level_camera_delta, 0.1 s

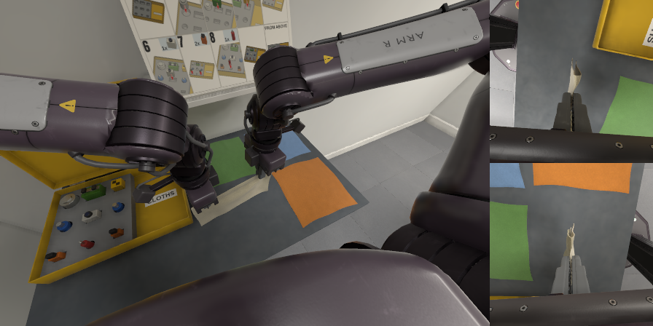R 46 393 267, 0 100 0, 51 0 -86, 2. L -102 393 178, 0 100 0, -51 0 86, 2. Base. Head -15 52. Camera 598, 0 79 61, 100 0 0

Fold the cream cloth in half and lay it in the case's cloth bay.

R500500500500500500498 L499500500500500500498 B504503557 E501500
